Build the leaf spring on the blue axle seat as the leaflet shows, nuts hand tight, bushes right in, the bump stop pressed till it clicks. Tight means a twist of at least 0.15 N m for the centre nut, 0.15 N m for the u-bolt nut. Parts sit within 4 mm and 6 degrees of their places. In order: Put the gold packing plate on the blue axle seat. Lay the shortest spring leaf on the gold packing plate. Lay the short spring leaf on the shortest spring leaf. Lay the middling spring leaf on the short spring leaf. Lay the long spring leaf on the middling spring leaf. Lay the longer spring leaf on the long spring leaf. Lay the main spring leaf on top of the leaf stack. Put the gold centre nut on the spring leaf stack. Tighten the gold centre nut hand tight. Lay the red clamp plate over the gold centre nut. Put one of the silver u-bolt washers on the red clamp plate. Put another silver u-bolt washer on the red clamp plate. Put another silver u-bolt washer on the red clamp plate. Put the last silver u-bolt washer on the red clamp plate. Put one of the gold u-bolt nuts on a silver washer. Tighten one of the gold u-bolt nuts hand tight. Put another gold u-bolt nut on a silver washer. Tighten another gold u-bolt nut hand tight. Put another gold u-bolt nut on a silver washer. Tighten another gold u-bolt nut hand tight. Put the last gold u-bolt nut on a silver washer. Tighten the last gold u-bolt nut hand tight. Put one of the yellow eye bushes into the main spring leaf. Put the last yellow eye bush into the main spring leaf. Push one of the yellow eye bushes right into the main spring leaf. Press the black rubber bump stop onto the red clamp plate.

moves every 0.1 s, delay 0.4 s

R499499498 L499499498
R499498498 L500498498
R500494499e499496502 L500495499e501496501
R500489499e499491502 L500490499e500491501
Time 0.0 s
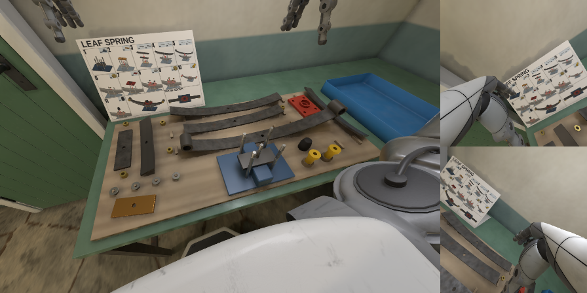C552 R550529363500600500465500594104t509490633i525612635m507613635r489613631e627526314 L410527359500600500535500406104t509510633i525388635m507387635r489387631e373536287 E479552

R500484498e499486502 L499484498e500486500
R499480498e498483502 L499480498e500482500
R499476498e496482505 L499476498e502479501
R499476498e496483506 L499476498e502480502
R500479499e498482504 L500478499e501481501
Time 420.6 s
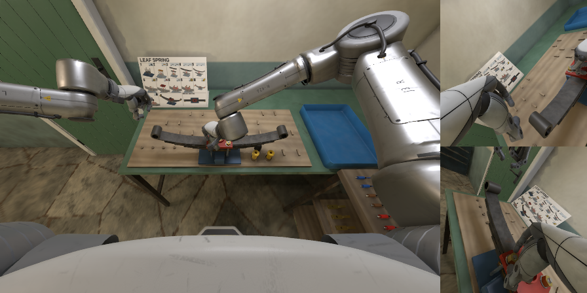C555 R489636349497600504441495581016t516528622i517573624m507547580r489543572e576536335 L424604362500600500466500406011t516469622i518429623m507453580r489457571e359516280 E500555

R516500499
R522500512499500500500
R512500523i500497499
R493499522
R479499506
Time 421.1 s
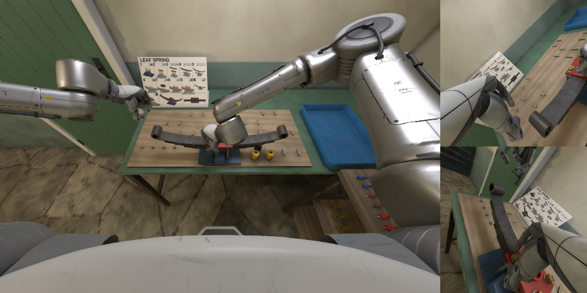C555 R489636345497600504440495580017t516528622i518576625m507547580r489543572e577536335 L424604362500600500466500406011t516469622i518429623m507453580r489457571e359516280 E500555

R476499487e476504505
R491499475e491504502
R509499476t501506499
R524500492
R526499510t500501500
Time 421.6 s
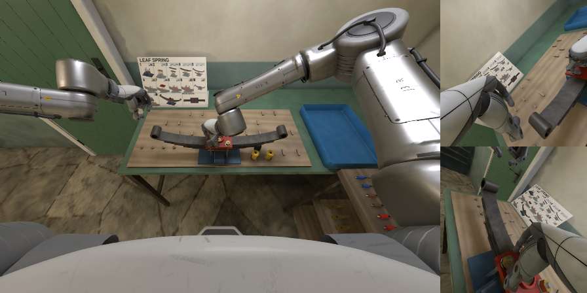C555 R486637350497600503440496580021t515523623i518573624m507547580r489543572e573535335 L424604362500600500466500406011t516469622i518429623m507453580r489457571e358516280 E500555

R512500522
R493500522t500499500
R478499506
R476499488
R491499475
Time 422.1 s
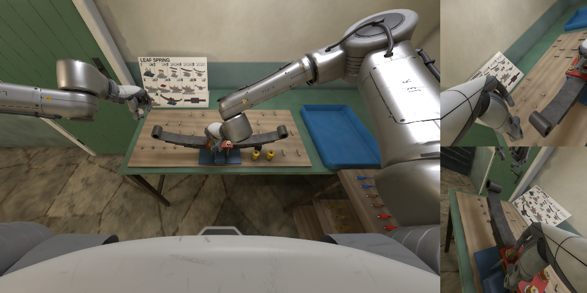C555 R492637350497600503440496580016t516529622i517574624m507547580r489543572e579535334 L424604362500600500466500406011t516469622i518429623m507453580r489457571e359516280 E500555

R509499475t501506499
R524499492
R526500510t500501500
R512501523e502492499
R493500522
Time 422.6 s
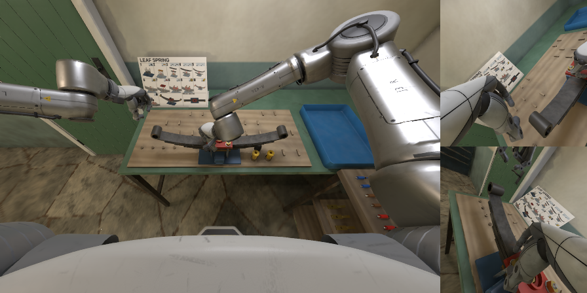C555 R487637345497600503440496580016t516528622i518573624m507547580r489543572e575536335 L424604362500600500466500406011t516469622i518429623m507453580r489457571e359516280 E500555

R478498506
R476499487
R491498475t500501500
R509499476t501505499
R524500492
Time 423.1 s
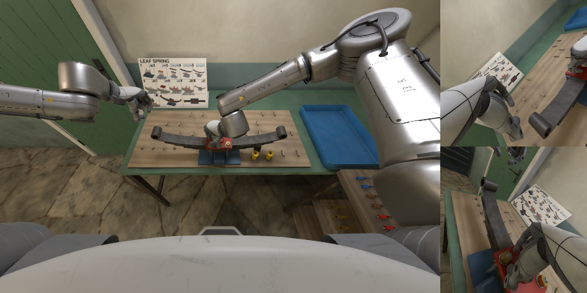C555 R488638352498600503440496580017t516527622i518573624m507547580r489543572e574535335 L424605362500600500466500406011t516469622i518429623m507453580r489457571e358516280 E500555

R526500510
R512500523
R493499523
R478498506
R476499487
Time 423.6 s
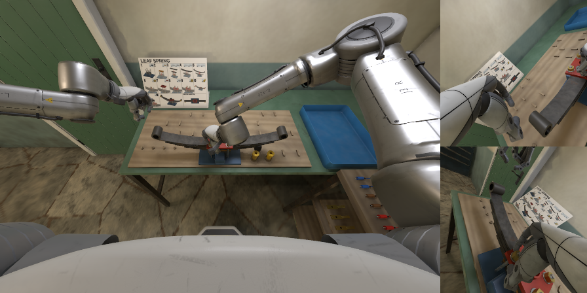C555 R492638347497600503440496580018t516528622i517578625m507547580r489543572e579536335 L424605362500600500466500406011t516469622i518429623m507453580r489457571e359516281 E500555

R491499475t500502500
R509499475t501506500
R524499492t500502500
R526499510e518491495
R512500523
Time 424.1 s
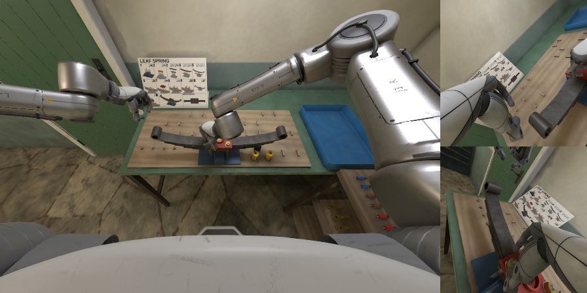C555 R485638348497600503440496580017t516527622i518573624m507547580r489543572e572537336 L424605362500600500466500406011t516469622i518429623m507453580r489457571e359516280 E500555

R493500522
R478499506
R476499487
R491498475
R509499475
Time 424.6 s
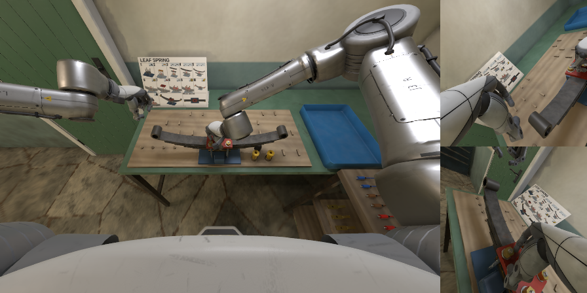C555 R490637352497600503440496580015t516529622i518573624m507547580r489543572e575533335 L424604362500600500466500406011t516469622i518429623m507453580r489457571e358516280 E500555

R524499492
R526500510
R512501522
R492500522i500494498
R477499506i500499500
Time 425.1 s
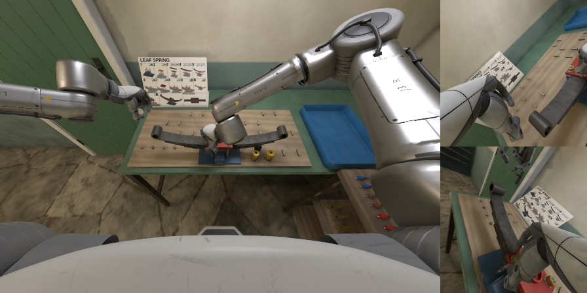C555 R490637345497600503440496580017t516528622i518577624m507547580r489543572e576535335 L424604362500600500466500406011t516469622i518429623m507453580r489457571e359516280 E500555

R476499487
R490498474
R506499474t501506499
R511499490
R506500507t500501500
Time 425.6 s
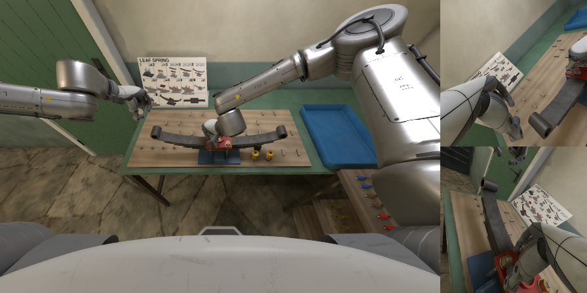C555 R486637350498600503440497580021t515523623i517573624m507547580r489543572e572534335 L424604362500600500466500406011t516469622i518429623m507453580r489457571e358516280 E500555

R504500512t500499500e498495500
R505500508t500499500
hold
hold
hold
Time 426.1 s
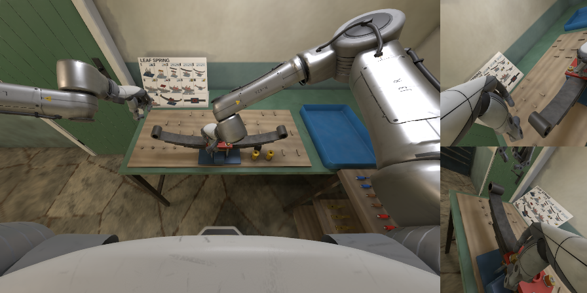C555 R488637348497600503440496580015t516529622i517573624m507547580r489543572e574535335 L424604362500600500466500406011t516469622i518429623m507453580r489457571e358516280 E500555

hold
hold
hold
R501499499500503500500
R501498499501507500500
R501499499501510500500
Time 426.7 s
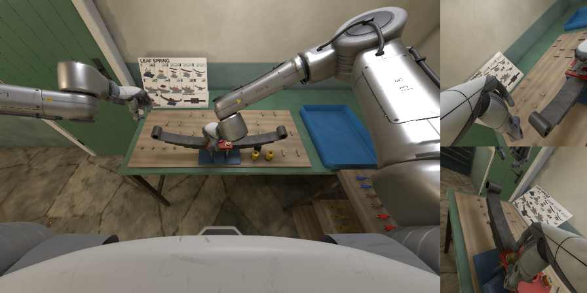C555 R489638349497600503440496580016t516528622i517573624m507547580r489543572e574535335 L424605362500600500466500406011t516469622i518429623m507453580r489457571e359516280 E500555

R501499499500512500500
R501500499500512500500
R501499499501509500500
hold
R501499499500501500500
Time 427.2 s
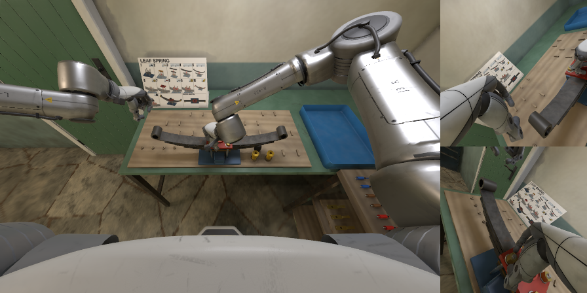C555 R489638349498600504451496587016t516528622i517573624m507547580r489543572e573537336 L424605362500600500466500406011t516469622i518429623m507453580r489457571e359516280 E500555

hold
Rt500503500i500496500
Rt501505500i501495500
Ri501495500
Rt501504500i501495500
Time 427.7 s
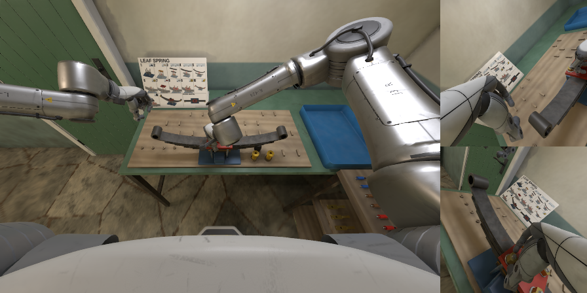C555 R489638349498600504459496591016t516528622i517573624m507547580r489543572e572538336 L424605362500600500466500406011t516469622i518429623m507453580r489457571e359516280 E500555

Rt501504500i501495500
Rt500504500i500495500
Rt500504499i500495498
Rt501515495i502485492m500500497r500500497
Rt502525489i505476484
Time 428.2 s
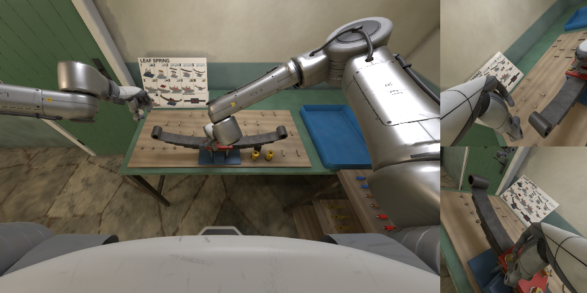C555 R489637349498600504459496591007t517534622i519566624m507547580r489543572e572538336 L424605362500600500466500406011t516469622i518429623m507453580r489457571e359516280 E500555

Rt503527487i506474483m500500496r500500497
R501499499500504500500t503528487i506474483m500500497r500500497
R501498498500511500500t503528488i505474484m500500497r500500497
R501498498501516500500t503528488m500500497r500500497
R500499498501517500500t503528488m500500497r500501497
R500499498500517500500t503528487m500500497r500501497
R500499498500518500500t503528487m500500497r500501497
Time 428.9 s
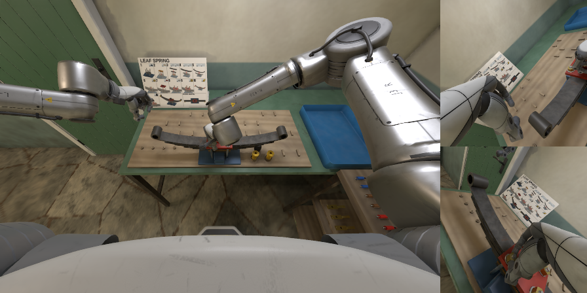C555 R489638349498600504462496593004t517535622i519564623m507547575r489543567e570539336 L424605362500600500466500406011t516469622i518429623m507453580r489457571e359516280 E500555

R500499498500518500500t503528487m500500497r500501497
R500499498500518500500t503528487m500501497
R500499498500518500500t503528487r500501499
R500499498501518500500t503528487r500502499
R500499498501518500500t503528487
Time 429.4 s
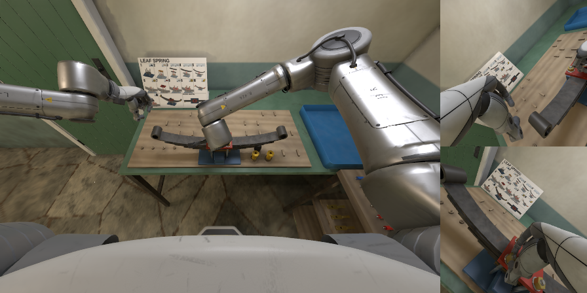C555 R489638349500600504492496600004t517536622i520564623m507547571r489545562e564544337 L424605362500600500466500406011t516469622i518429623m507453580r489457571e359516280 E500555

R500499499500519500500t503528487
R500499499500519501500t503528487
R499499499501519501500t503528487
R499499499501518500500t503528486
R499499499500519500500t503529486
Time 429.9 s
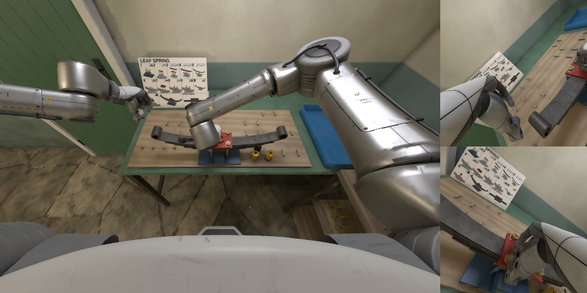C555 R489638349501600504523496597005t517535622i520564623m507548568r489547560e557548337 L424605362500600500466500406011t516469622i518429623m507453580r489457571e359516280 E500555

R499499499500515500500t504529486
R499499499501508500500t504529486
Rt504529486
Rt504529486
Rt504529486
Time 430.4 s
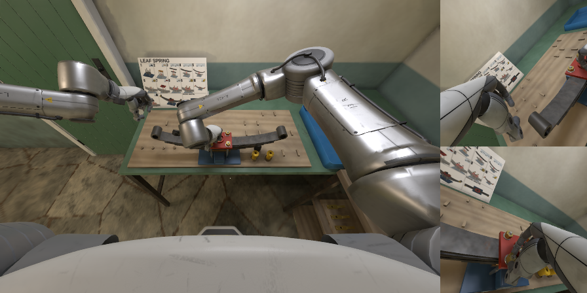C555 R489638349502600503552496585005t517535622i520564623m507548568r489547560e551552337 L424605362500600500466500406011t516469622i518429623m507453580r489457571e359516280 E500555

Rt504529486
Rt504529486i504475484
Rt504529486
Rt504529486
Rt504529486
Rt504529486
Rt504529486i504475485
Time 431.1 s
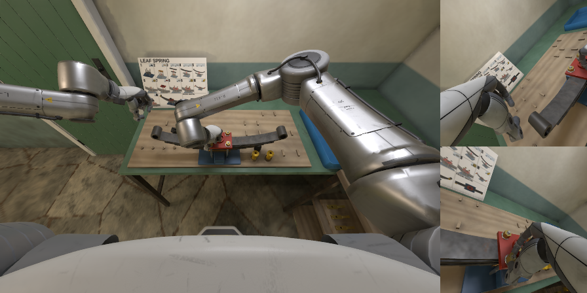C555 R489638348502600503555496584005t517535622i520564623m507548568r489547560e551552337 L424605362500600500466500406011t516469622i518429623m507453580r489457571e359516280 E500555

Rt504529486
Rt504529486
Rt504529486
Rt504529486
Rt502517494i502485493
R499498498t500502500i500498500
R499494498t500499500i499500500
R501488498500502500500i499500499
R509484497501504501500t500501499i500498498
R522484494502506502500t500500499e516484502
R536488493504509503500t499497500i499504500m500499505r500498505e522481501
R546491492505512504500t499494500i499508500m500498508r500497507e530484500
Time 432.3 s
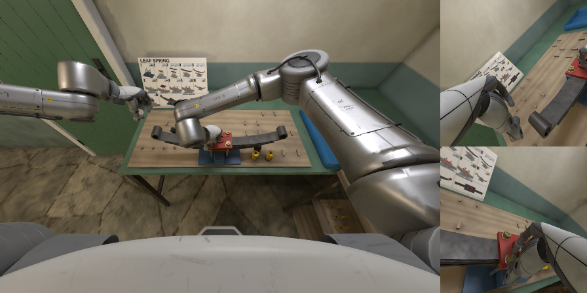C555 R489636348502600504555496583008t517534623i519567625m507548568r489547560e551551337 L424605362500600500466500406011t516469622i518429623m507453580r489457571e359516280 E500555

R552494491505514504500t498491500i498510500m500498508r500497507e531482498
R554495491505515504500t498490500i498511500m500500506r500499506e534483497
R553495491505515504500t498492500i498508500m500501504
R553494490505515504500i499505500r500500503
R554497490505515504500
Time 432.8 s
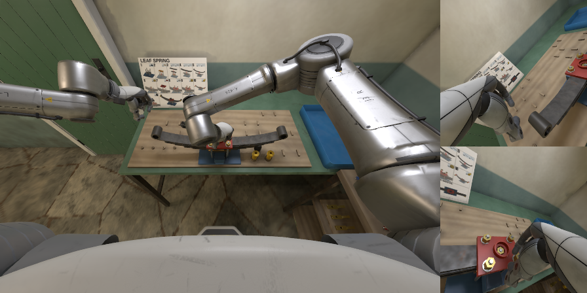C555 R505630346498599510568494573012t516530622i519570623m507547574r489544566e564542337 L424604362500600500466500406011t516469622i518429623m507453580r489457571e359516280 E500555

R554495491505515504500m499500501
R554495490505515504500
R553495490505515504500
R552498491505515504500
R550505493505514504500
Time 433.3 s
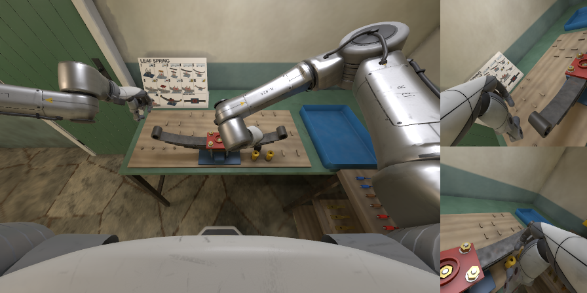C555 R532628342493598521585495552027t515521622i517580623m507547579r489544571e587539332 L424605362500600500466500406011t516469622i518429623m507453580r489457571e359516280 E500555

R542517499504512503500
R526533506503508502500
R512543510
R503543511
R500536510
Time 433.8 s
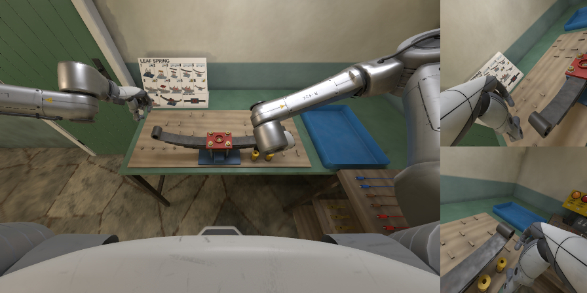C555 R558628339492595532596498529027t515521622i517580623m506547580r489544571e609540322 L424605362500600500466500406011t516469622i518429623m507453580r489457571e358516280 E500555

R500527507
R500517503
R500507500
R500501500
hold
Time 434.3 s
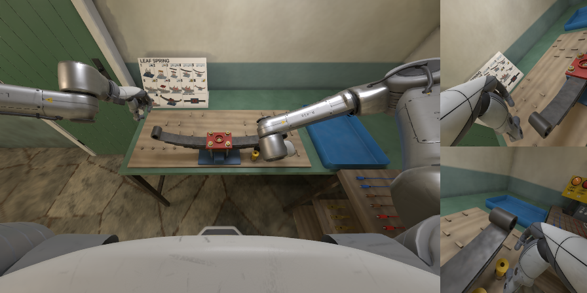C555 R563648344493594534597499524027t515521622i517580623m506547580r489544571e608553322 L424605362500600500466500406011t516469622i518429623m507453580r489457571e358516280 E500555

hold
hold
hold
hold
R499504502
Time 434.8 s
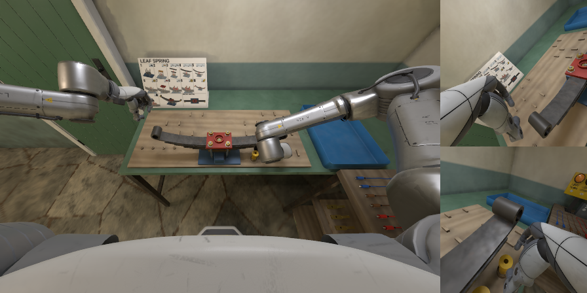C555 R563651345493594534597499524027t515521622i517580623m506547580r489544571e608555323 L424605362500600500466500406011t516469622i518429623m507453580r489457571e358516280 E500555

R498509505500499500500
R498512506
R499511504
R499510503
R500509502
R500505501
hold
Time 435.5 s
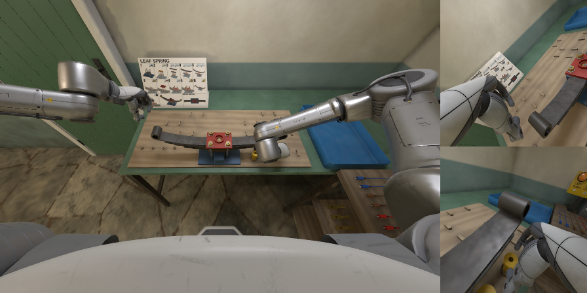C555 R562656347493594533597499525027t515521622i517580623m506547580r489544571e606558323 L424605362500600500466500406011t516469622i518429623m507453580r489457571e358516280 E500555

hold
Rt500502500i500499500
Rt501505500i501495500
hold
Rt501504500i501495500
Rt501504500i500495500
Rt501504500
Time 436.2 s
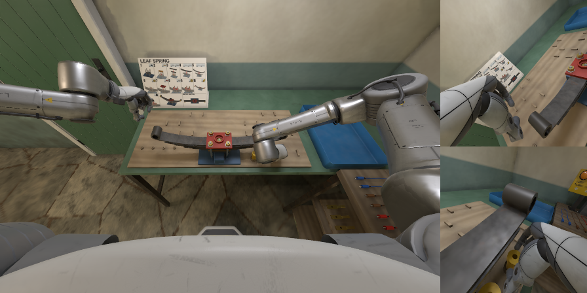C555 R561658348492594534597499525026t515522622i517580623m506547580r489544571e605559324 L424605362500600500466500406011t516469622i518429623m507453580r489457571e358516280 E500555

R501500499t500499500i499500500
Rt500506499i501494498m500500499r500500499
Rt501512497i502487495m501500496r500500497
Rt501517495i503483493
Rt501516495m500500497r500500497
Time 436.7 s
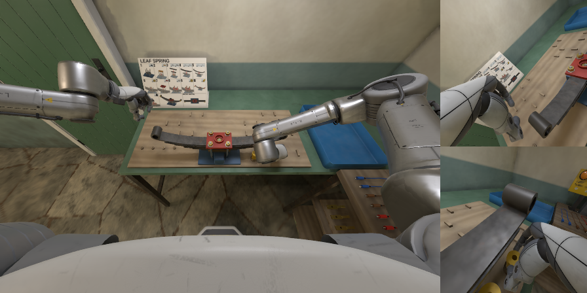C555 R561658348492594534597499525017t516527622i517574624m506547580r489544571e605559324 L424605362500600500466500406011t516469622i518429623m507453580r489457571e358516280 E500555

Rt501518495i503483493m500500497r500500497
Rt501517495m500500497r500500497
Rt501517495m500500497r500500497
Rt501517495m500500497r500501497
R501498499t501517495m500500497r500501497e497497502
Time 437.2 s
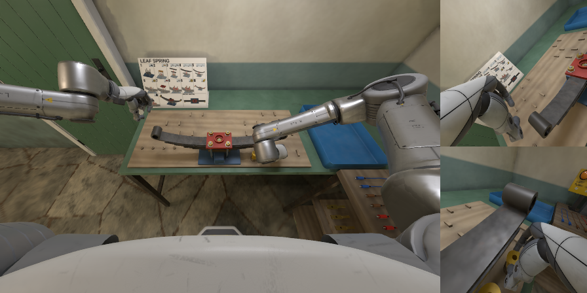C555 R562658348492594534597499525015t516529622i518572623m507547576r489544568e605559324 L424605362500600500466500406011t516469622i518429623m507453580r489457571e358516280 E500555

R501492499t501517495m500500497r500501497
R500486499t501517495m500501497r500501498
R501483499501501501500t501517495
R502484497502502502500t501517495r500502499
R504486496504504504500t501517495m500501499
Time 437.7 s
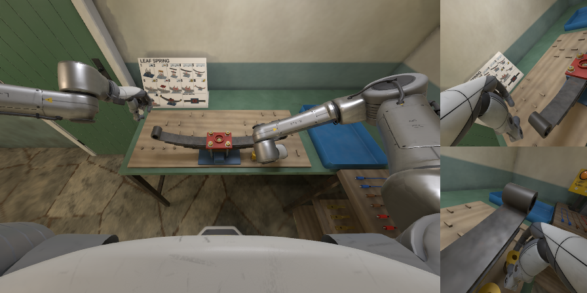C555 R562658348493594534597499525015t516529622i518572623m507547571r489545563e605558324 L424604362500600500466500406011t516469622i518429623m507453580r489457571e358516280 E500555

R506489495506506506500t501517495
R507491493508508508500t501517495
R508491492509509509500t501517495
R508491491509510509500t501517495
R508491491509510509500t501517495
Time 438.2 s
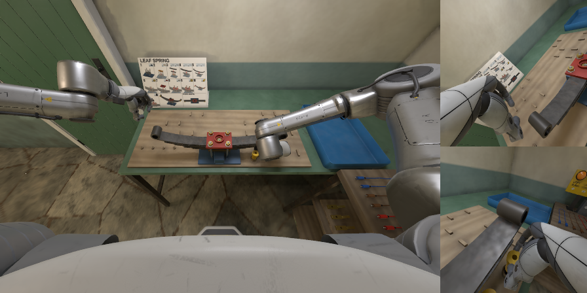C555 R563650348490592538598502521015t516529622i518572623m507549568r489547560e609553322 L424604362500600500466500406011t516469622i518429623m507453580r489457571e358516280 E500555

R507492492510510510500t501517495
R507493492510510510500t501517495
R507492492510509509500t501517495
R506492491509509509500t501517495
R506493491509510510500t501517495
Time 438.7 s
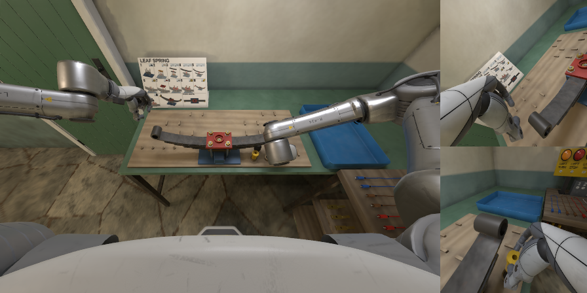C555 R566645345484582554599516505015t516529622i518572623m507549568r489547560e617554316 L424604362500600500466500406011t516469622i518429623m507453580r489457571e358516280 E500555

R506493491510510510500t501517495
R506493491510509509500t501517495
R505493492510509509500t501517495
R504494492510510510500t501517495
R504494492510510510500t501517495
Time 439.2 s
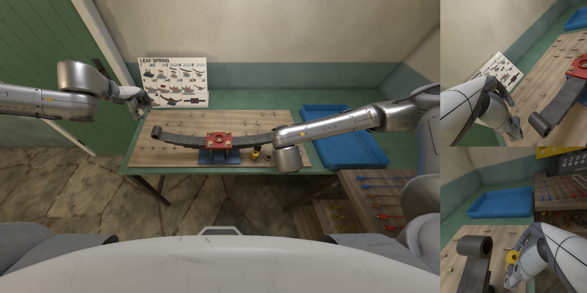C555 R569641341482569570594533492015t516529622i518572623m507549568r489547560e624557310 L424604362500600500466500406011t516469622i518429623m507453580r489457571e358516280 E500555

R503494492509509509500t500517495
R503495492509509509500t500517495
R503494492510510510500t500517495
R503494493510510510500t500517495e503508494
R502495493510510509500t500517495e501509497
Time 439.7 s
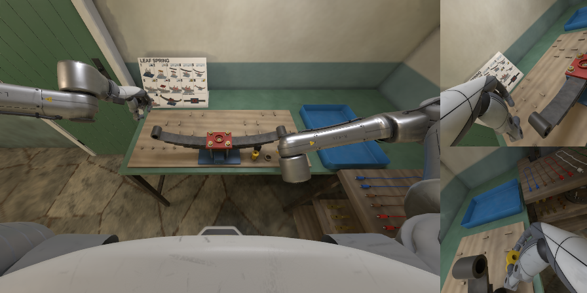C555 R571637338485552584585551484015t516529622i518572623m507549568r489547560e628561305 L424604362500600500466500406011t516469622i518429623m507453580r489457571e358516280 E500555

R502495494510509509500t500517495
R501495493509509509500t500517495
R501495494509509509500t500517495e498504502
R501496494509509509500t500517495e489494514
R500495495509509509500t500517495e483487522
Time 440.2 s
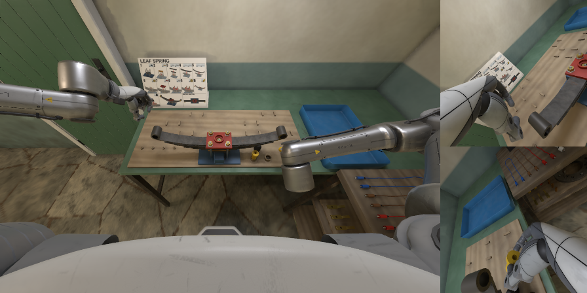C555 R573634335493534594571567480015t516529622i518572623m507549568r489547560e630566302 L424605362500600500466500406011t516469622i518429623m507453580r489457571e358516281 E500555

R500495496508509508500t500517495e481487523
R499495496508508508500t500517495e480490521
R500495496508509508500t500517495e482493518
R500495496509509509500t500517495e482495516
R499495496509510509500t500517495e485498514
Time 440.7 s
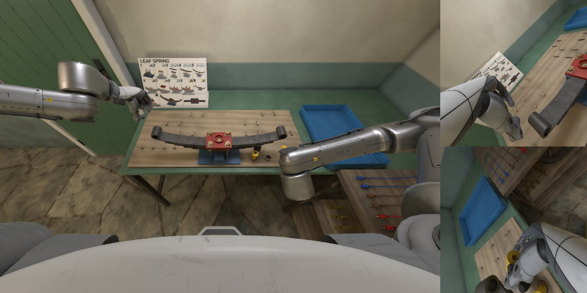C555 R574631333504518598556581482015t516529622i518572623m507549568r489547560e624564309 L424605362500600500466500406011t516469622i518429623m507453580r489457571e358516281 E500555

R499495496509510509500t500517495e485500512
R498495497509510509500t500517495e486501511
R497495499509509509500t500517495e481497514
R494497502508508508500t500517495e471492520
R490499507507507507500t500517495e466488523
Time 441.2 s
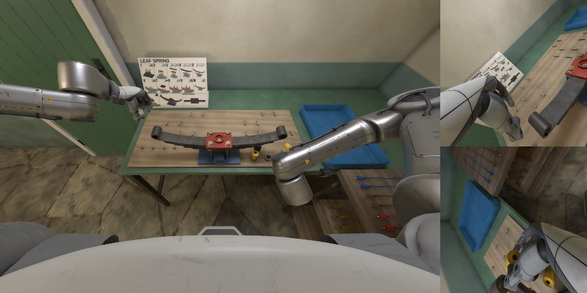C555 R574628331518504598540591488015t516529622i518572623m507549568r489547560e616562316 L424605362500600500466500406011t516469622i518429623m507453580r489457571e358516281 E500555

R487501511504505505500t500517495e470488519
R487502511t500517495e475490514
R493501506t500517495e485494507
Rt500517495e495495503
Rt500517495
